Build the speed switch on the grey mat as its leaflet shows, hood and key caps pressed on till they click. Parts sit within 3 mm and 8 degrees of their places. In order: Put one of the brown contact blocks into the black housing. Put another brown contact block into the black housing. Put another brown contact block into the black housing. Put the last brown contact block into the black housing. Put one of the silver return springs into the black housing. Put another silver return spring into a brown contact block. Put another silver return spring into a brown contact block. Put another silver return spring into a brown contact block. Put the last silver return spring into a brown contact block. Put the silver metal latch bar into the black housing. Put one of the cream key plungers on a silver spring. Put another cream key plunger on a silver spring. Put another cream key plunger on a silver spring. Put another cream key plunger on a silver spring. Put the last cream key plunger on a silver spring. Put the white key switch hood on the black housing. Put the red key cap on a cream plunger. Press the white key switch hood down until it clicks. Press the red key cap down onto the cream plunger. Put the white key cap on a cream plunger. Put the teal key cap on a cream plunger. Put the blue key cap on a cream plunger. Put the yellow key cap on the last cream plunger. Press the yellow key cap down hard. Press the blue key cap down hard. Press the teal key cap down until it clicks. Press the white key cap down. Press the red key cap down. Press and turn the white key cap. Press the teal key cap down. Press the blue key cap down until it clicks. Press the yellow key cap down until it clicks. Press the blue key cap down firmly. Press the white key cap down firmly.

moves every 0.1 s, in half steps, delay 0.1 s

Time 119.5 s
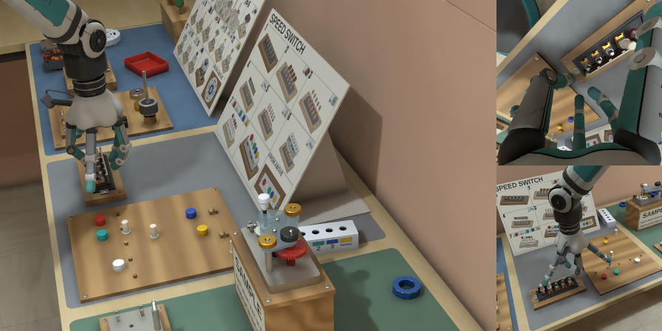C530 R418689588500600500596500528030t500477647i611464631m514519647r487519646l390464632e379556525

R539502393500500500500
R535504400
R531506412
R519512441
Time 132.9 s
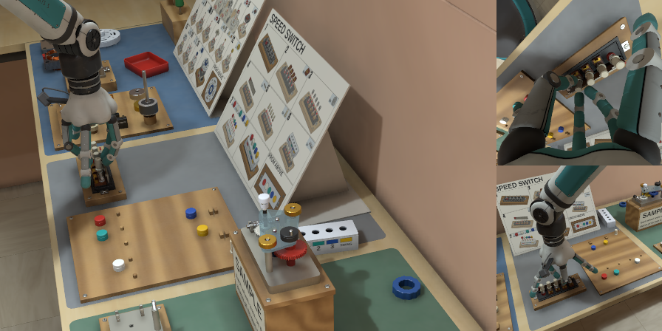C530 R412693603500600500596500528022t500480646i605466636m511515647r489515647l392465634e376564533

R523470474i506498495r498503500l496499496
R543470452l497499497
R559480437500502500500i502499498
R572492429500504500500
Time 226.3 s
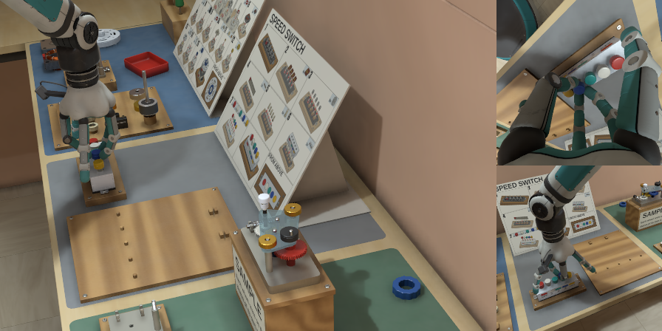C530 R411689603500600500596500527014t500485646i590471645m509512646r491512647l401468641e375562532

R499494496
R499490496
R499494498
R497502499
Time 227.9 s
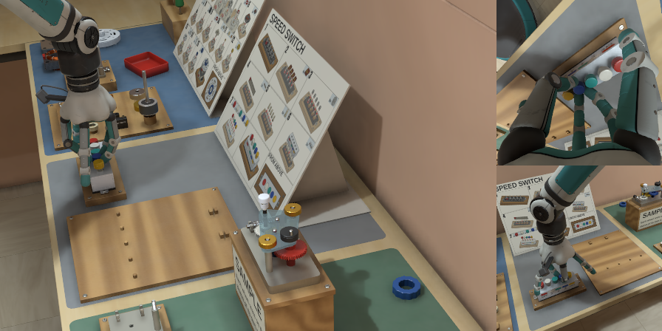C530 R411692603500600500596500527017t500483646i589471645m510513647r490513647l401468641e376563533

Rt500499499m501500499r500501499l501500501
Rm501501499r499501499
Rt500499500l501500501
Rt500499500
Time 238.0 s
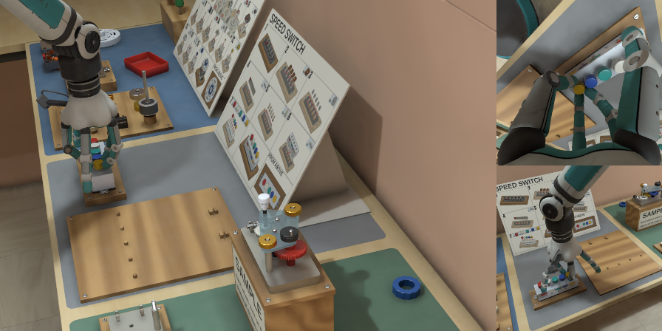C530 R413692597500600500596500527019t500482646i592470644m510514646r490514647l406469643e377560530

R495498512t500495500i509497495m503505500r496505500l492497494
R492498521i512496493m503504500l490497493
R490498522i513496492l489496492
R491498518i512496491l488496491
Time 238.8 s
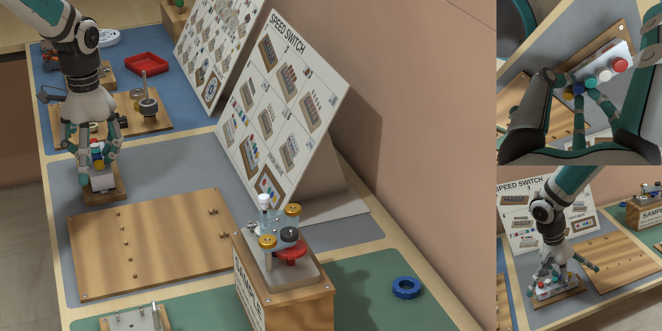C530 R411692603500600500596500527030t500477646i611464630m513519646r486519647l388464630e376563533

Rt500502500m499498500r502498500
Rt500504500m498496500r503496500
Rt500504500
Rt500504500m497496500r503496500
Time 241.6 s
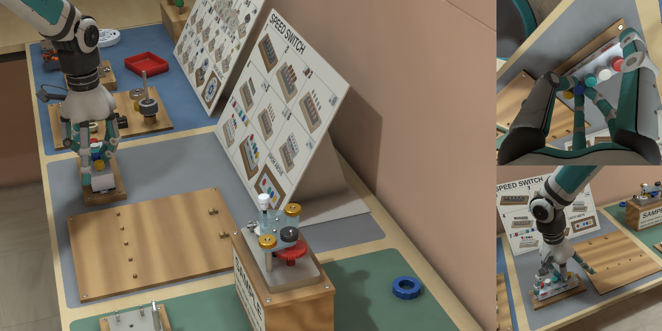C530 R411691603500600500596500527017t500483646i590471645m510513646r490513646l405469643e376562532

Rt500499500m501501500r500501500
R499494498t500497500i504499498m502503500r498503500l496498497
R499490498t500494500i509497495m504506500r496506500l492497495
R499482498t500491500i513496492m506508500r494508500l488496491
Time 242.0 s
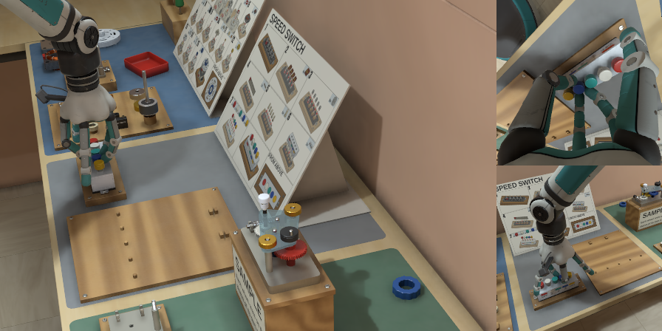C530 R411691603500600500596500527024t500479646i593470643m512516646r489516646l405469643e376562532

R497472497t500489500i513496492m507509500r493509500l491497494
R492452496t500488500i512496491m507510500r493509500l488496490
R482436495t500488500i510497492m507510500r493510500l491497493
R463430495t500488500i504498496m507510500r493510500
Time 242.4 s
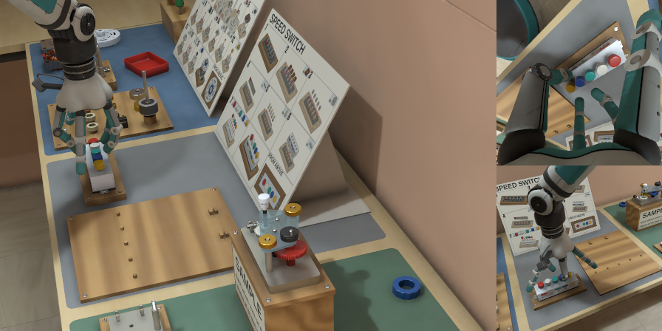C530 R410683603500600500596500527048t500467646i607465634m519525646r482525646l395466636e374559530

R445432493t500489500i504499497m507510500r492510500l494498495
R439440492t500489500i504499496m507510500r492510500
R439454492t500489500m507510500r493509500
R456472495i503499497r495507500
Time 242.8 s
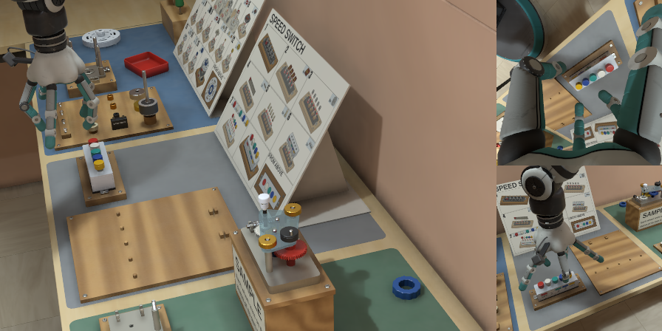C530 R398670601500600501596499527077t500453646i610464631m527537646r473537646l389464631e367549524

R473488496
R489496497
hold
hold
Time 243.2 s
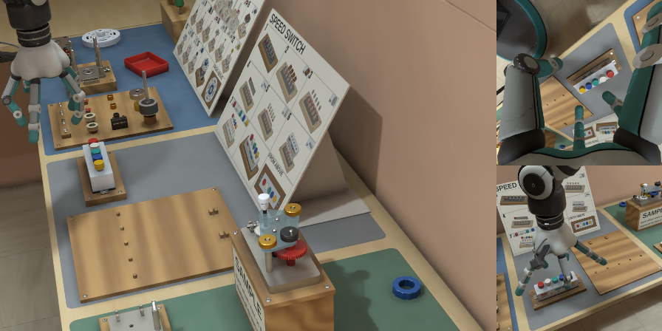C530 R393667601500600500596500527089t500447646i613464629m531542646r469542646l389464631e363546522

Rt500501500m499499500r501499500
R502498499t500505500m497496500r503496500
R503500501
R503504503t500505500m497496500r503496500
R506504504t500504500m497496500r503496500
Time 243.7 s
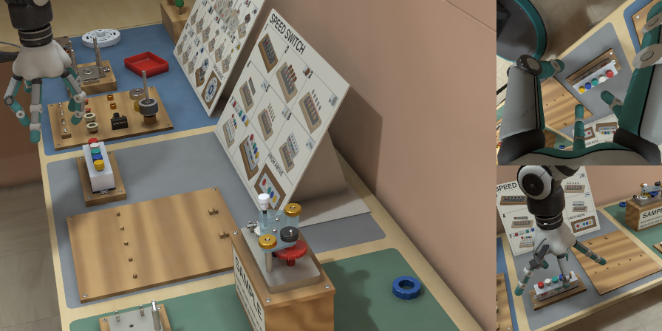C530 R394668602500600500596500527081t500451646i613464629m528539646r472539646l389464631e364547523

R508506504t500504500m497496500r503496500
R510508505t500504500m497496500r503496500
R511508509t500504500m497496500r503496500
R511510509t500504500m497496500r503496500
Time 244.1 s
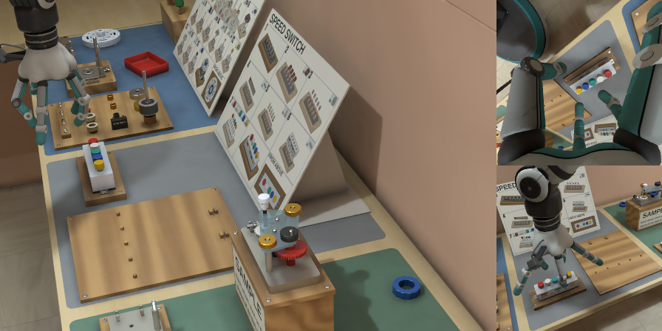C530 R396670604500600500596500527070t500456646i613464629m525534646r475535646l389464631e365549525

R511510509t500504500m497496500r503496500
R513510508t500504500m497496500r503496500
R513510508t500504500m497496500r503496500
R511510509t500504500m497496500r503496500
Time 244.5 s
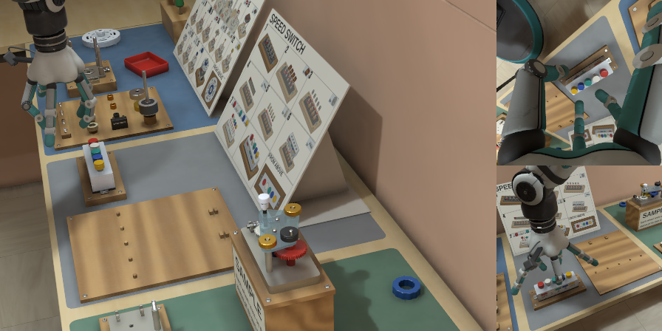C530 R399673606500600500596500527059t500461646i613464629m522530646r478530646l389464631e367552527

R511510509t500504500m497496500r503496500
R511510509t500504500m497496500r503496500
R511510509t500504500m497496500r503496500
R509510508t500504500m497496500r503496500
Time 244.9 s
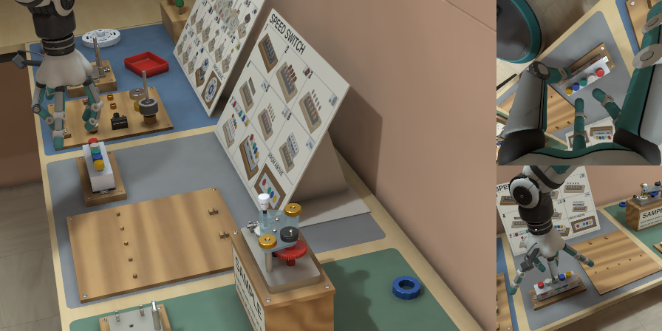C530 R402676609500600500596500527048t500466646i613464629m518525646r482526646l389464631e369556530

R509510508t500504500m497496500r503496500
R509510508t500504500m497496500r503496500
R509510508t500504500m497496500r503496500
R508512506t500504500m497496500r503496500
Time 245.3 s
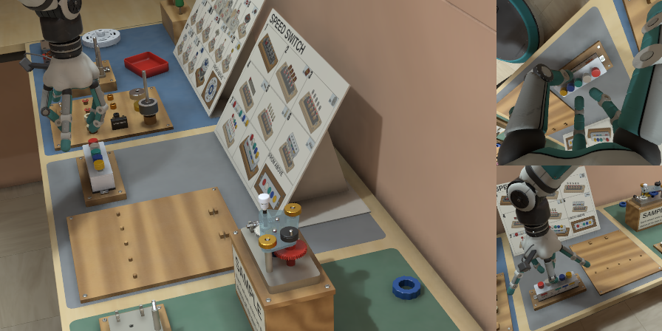C530 R404678611500600500596500527037t500471646i613464629m515521646r485521647l389464631e370559532

R508510506t500504500m497496500r503496500
R508510504t500504500m497496500r503496500
R505512503t500504500m497496500r503496500
R505512503t500504500m497496500r503496500
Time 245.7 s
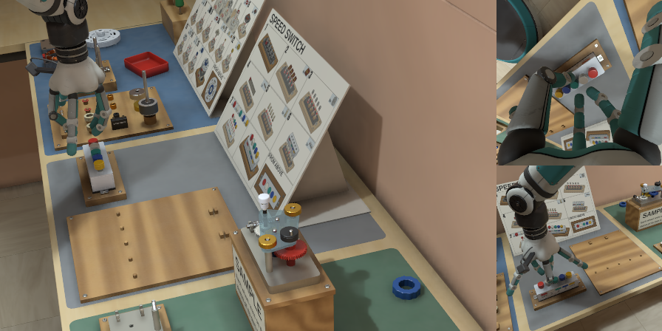C530 R406682613500600500596500527027t500476646i613464629m512516647r488516647l389464631e372562534

R503512501t500504501m497496500r503496500
R502512499t500504501m497496500r503495500
R502510499t500505500m497496500r503495500
R499508498t500506500m497495500r504495500
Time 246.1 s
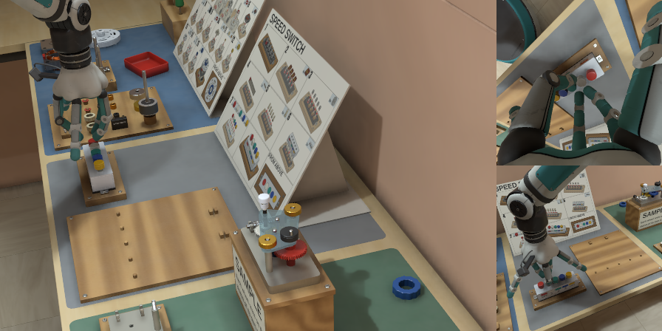C530 R407685614500600500596500527016t500481647i613464629m509512647r491512647l389464631e373565535

R499506498t500506500m497495500r504495500
R499504496t500506499m496495499r504495500
Rt500506499m495494501r505494501
Rt500505500m495495501
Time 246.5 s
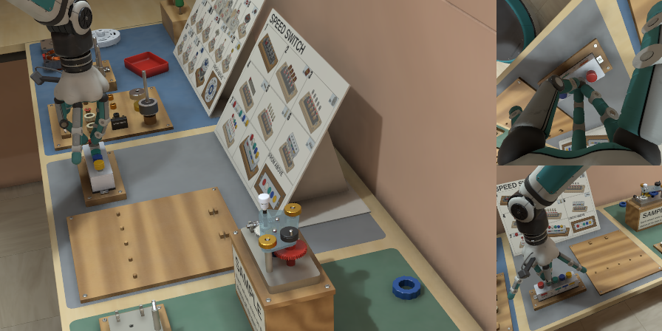C530 R407687613500600500596500527004t500488647i613464629m507507648r494507648l389464631e373566536

R499498498t500504500
Rt500505500
Rt500503498m493495497r507495497
Rt500513492i496501504m487487491r512487491l501500501
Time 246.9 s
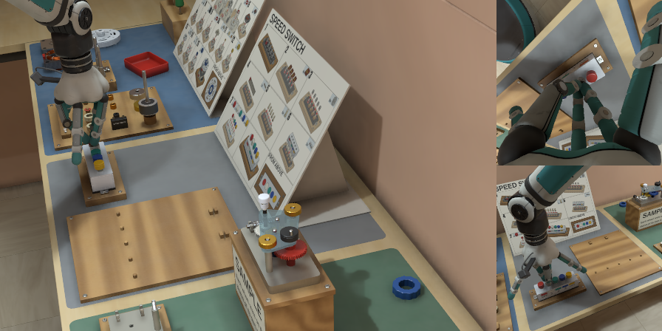C530 R407687614500600500596500527000t500493647i613464629m506505651r494505651l389464631e373566536

R497502499t500508495i494502505m490491494r509491494l508503507
R497508499t500503499i494502505m494496497r506496497
R499514498i494502505m494496497l505502504
R499518496t500503498i494502505l501500501
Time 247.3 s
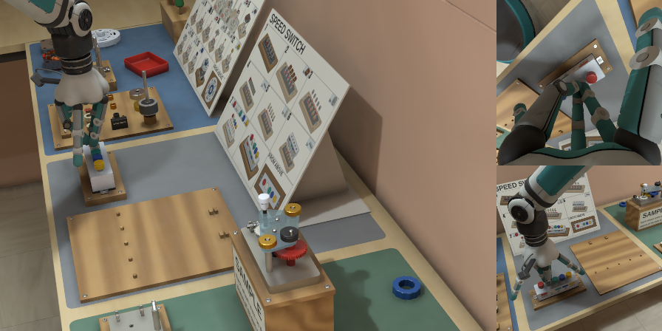C530 R407687614500600500596500527000t500493647i607465634m506503650r494503650l395466636e373566536

R497524497i494502504m494497497r506497497l499499499
R496530495i498501502m495497497
R496530495i499500500l497499498
Rt500504497r506500498
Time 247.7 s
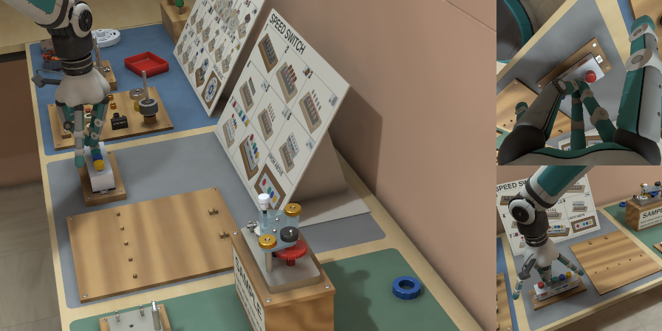C530 R408688614501600501596499527000t500491647i603467638m506501649r494500649l396466637e373567537

Ri501499499
Ri500499500r506500499
R494526494i499500500m496499498r504500499
R494516494t500499498i502500499m499503500r501504500l498499498
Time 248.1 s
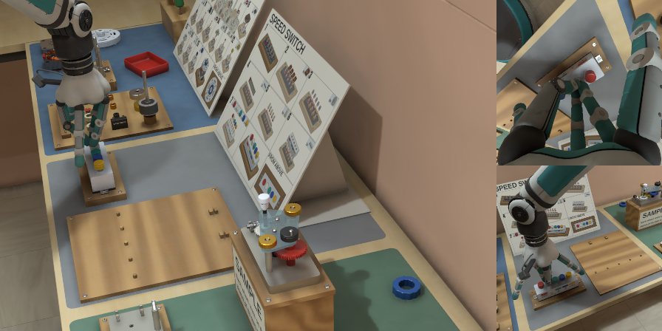C530 R408688614501600501596498527000t500490647i602466638m506501649r494500649l394465635e373567537

R494504494t500491499i508498494m506512500r494513500l495499496
R498494494t500486500i510497492m510518499r490519499l494498494
R501490496i508497493m511519497r489520497
R504486499t500493500m509516497r492517497l498499498
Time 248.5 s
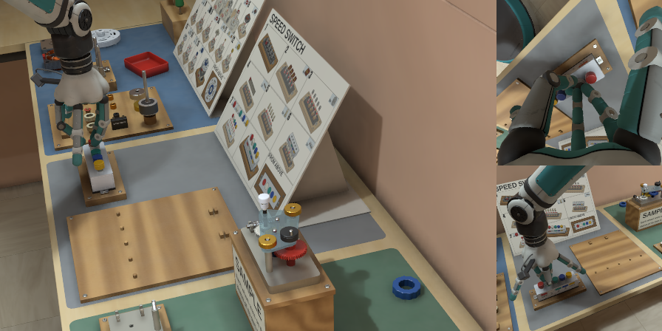C530 R407687614500600500596500527017t500479646i609464632m510510648r489510648l390464632e373567537

R504488499t500498500m503507499r497508499l496499496
Rm500502500r500502500l496499496
Rr501499501
Rt500501500l496499496
Rm499499500r501499500l496499496
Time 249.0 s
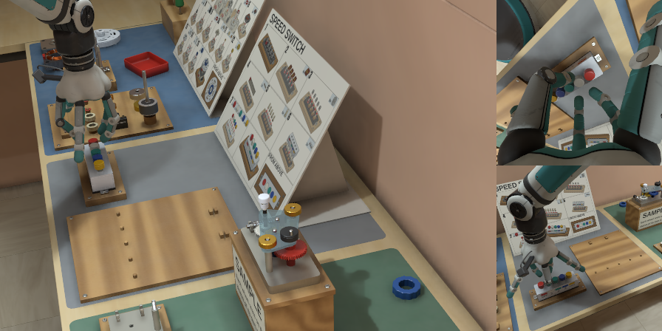C530 R408686614500600500596500527034t500475647i613463629m515520646r485520647l390464632e373566536

Rt500501500r501499500
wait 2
R499506496
R499516496
R499522498
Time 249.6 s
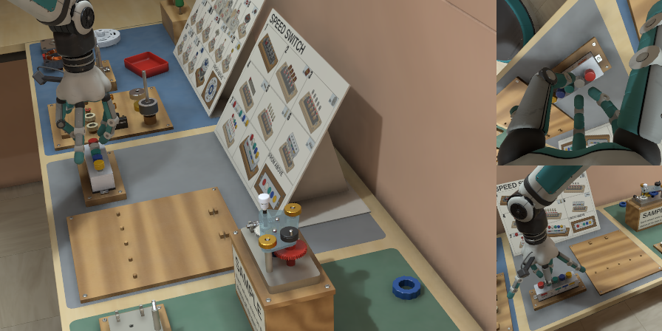C530 R408688614500600500596500527031t500476647i613463629m514519646r486519647l389464631e374567537

R499520498
R499514498
R499506498
hold
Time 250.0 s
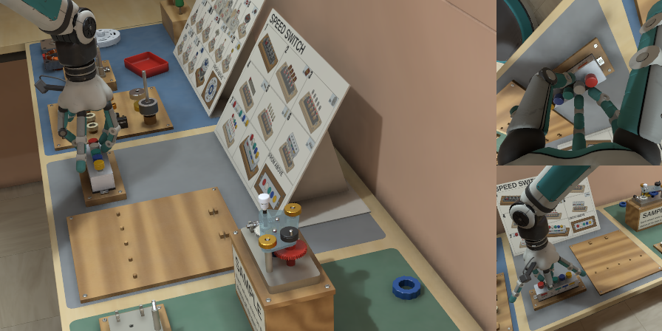C530 R408692614500600500596500527031t500476647i613463629m514519646r486519647l389464631e374569538

hold
Rt500502500m499499500r501499500l498499498
Rt500505500m497497500r503496500
Rt500505500
Rt500505500m497496500r504496500
Rt500505500m497496500r504496500
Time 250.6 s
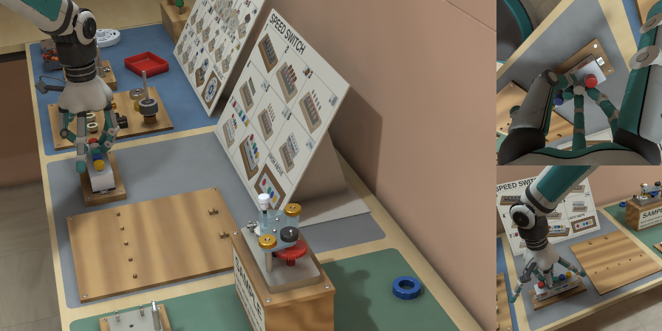C530 R408692614500600500596500527025t500480647i613463629m512517646r488516647l389464631e374569538

Rt500505500m497496500r503496500
Rt500505500m497496500r503495500
Rt500503498m499498499r502497498
Rt500507495i498501502m496495496r505494495l500500499
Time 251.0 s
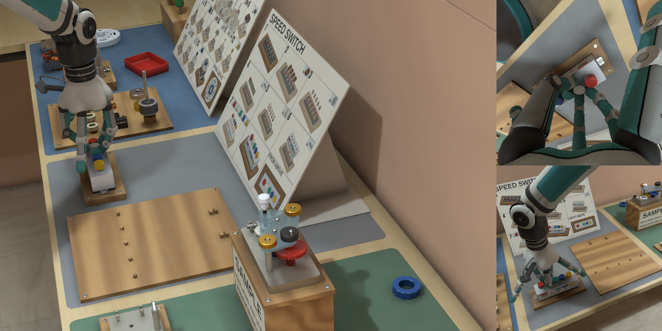C530 R408691614500600500596500527017t500484648i613463629m510514647r490513648l389464631e374569538

Rt500512492i495502505m494492494r507491493l503501503
Rt500514492i493503506m493491493r507490493l506502505
Rt500513493i493502506m493491494l506502505
Ri494502505l506502504
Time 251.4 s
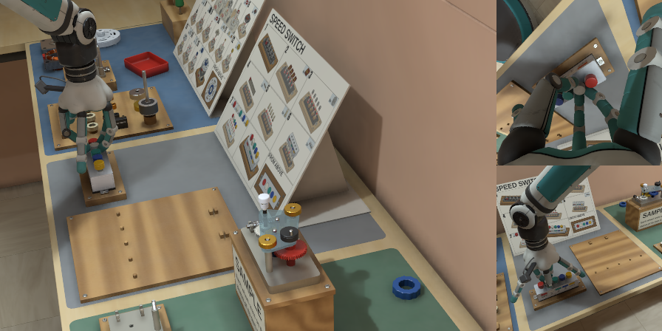C530 R408692614500600500596500527015t500485646i609465633m509513646r491513647l393465634e374569538

Ri494502505m494491495l505502504
Ri494502504l505501503
Ri496501503l505502503
Rm494491494l503501502
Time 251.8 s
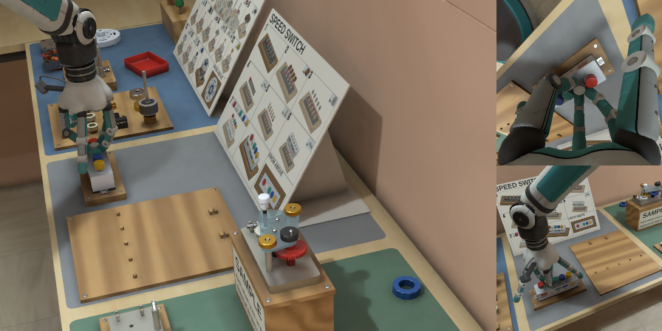C530 R408692614500600500596500527015t500485646i601467639m509513646r491513647l399467639e374569538

R497494499i497501502r508491494l504501502
R497490497i499500500l504501502
R499488496
R499488498i499501501l503501502
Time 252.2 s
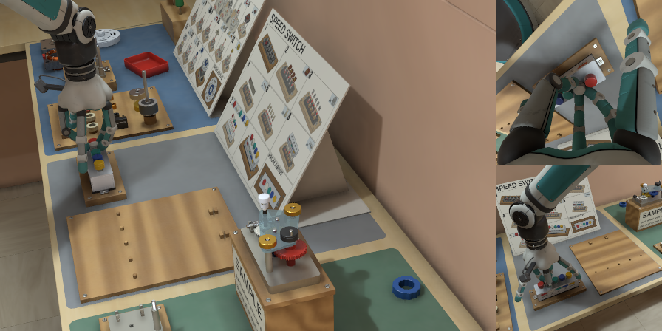C530 R408691614500600500596500527015t500485646i598468641m509513646r491513647l405469642e374569538

R499492498t500510494i495502503m495493495r506492494l504501502
Rt500512494i496502502m494492495r507491494l503501501
Rt500513493i499500500m494491494r507490494l501501500
Ri499500500l501501500
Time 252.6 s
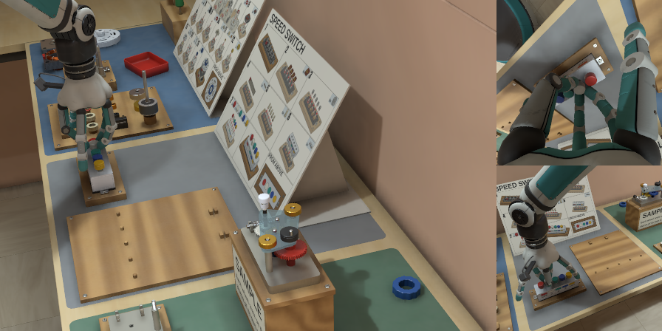C530 R408690614500600500596500527015t500485647i594470643m509513646r491513646l410470645e374568537

Rt500510495i498501501m495493496r505493496
R499500498t500503498i498501501m498498498r502497498l501500500
R499506498t500499500i500500501m500501500r500500499l500499500
R499506496i501500500r500501500
R499506496t500499500m501501500r500501500
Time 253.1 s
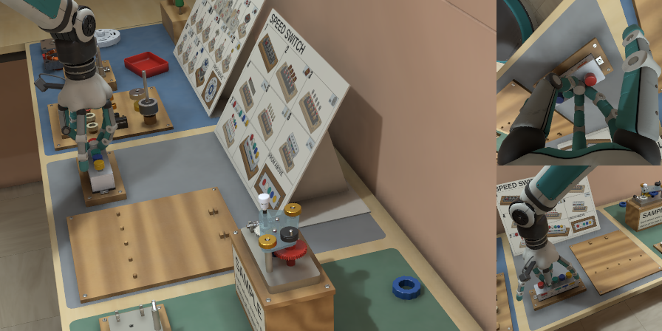C530 R408691614500600500596500527017t500484647i594470643m510514646r490513647l410471645e374569538

Rr500501500
Rt500497500m502502500r498503500
R497494499t500493499i506498496m504505500r496506499l492498496
R497490499t500490499i510496493m506508500r494507499l485496491
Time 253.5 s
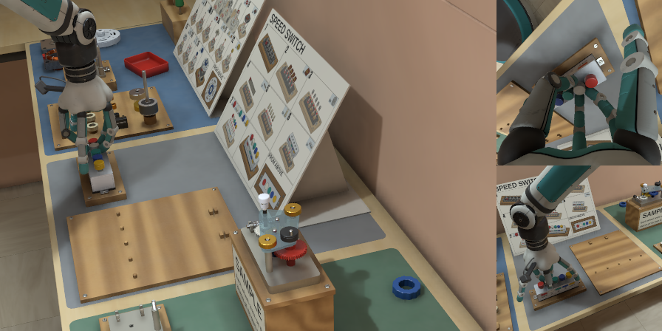C530 R408692614500600500596500527020t500482647i594470643m511515646r490515647l410470645e374569538

R499480496t500489500i511496493m507510500r493509500l485495490
R498470494t500489500i511496492m507510500r493509500l487496491
R493452492t500489500i508497493m507510500r493509500l491497493
R484436484t500489500i504499497m507510500r493509500l494498495
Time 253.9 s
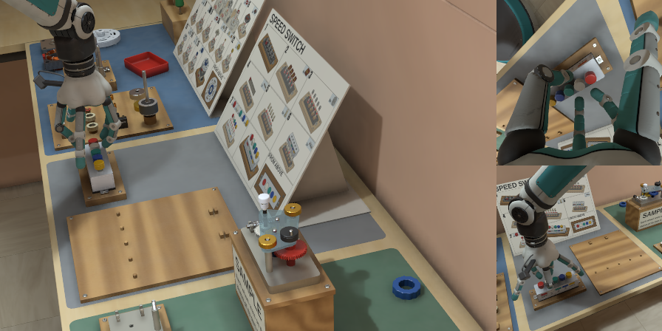C530 R408688614500600500596500527044t500470646i606465635m518525646r483524646l394465635e374567537

R467428471t500489500i504499497m507510500r493510500l497499497
R455432458t500489500i504499496m507510500r493510500l497499497
R449442453t500489500i503499497m507510500r493510500
R450456455t500491500i504499496r494508500
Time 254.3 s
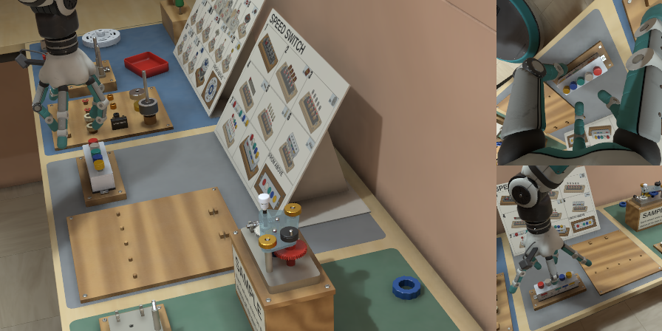C530 R402674608500600501596499527072t500456646i610464632m526536646r475535646l390464632e368554529

R464474467i503499498l497499497
R481488481i504499496
R491496490i502499498
hold
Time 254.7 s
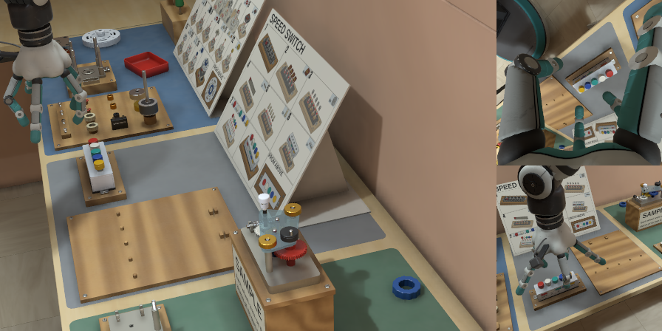C530 R394667601500600501596499527089t500447646i611464631m531543646r469543646l389464631e364546522

hold
hold
hold
hold
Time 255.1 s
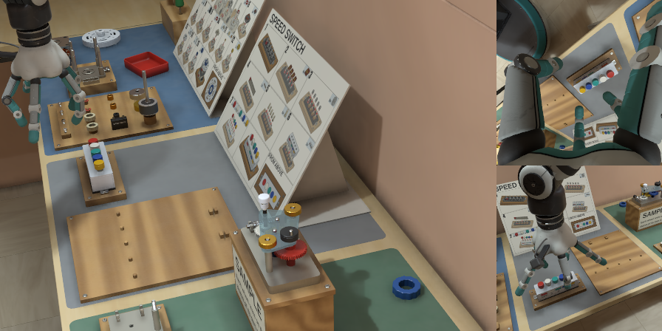C530 R393667601500600500596500527090t500447646i613463629m531543646r469543646l389464631e363546522

hold
hold
hold
hold
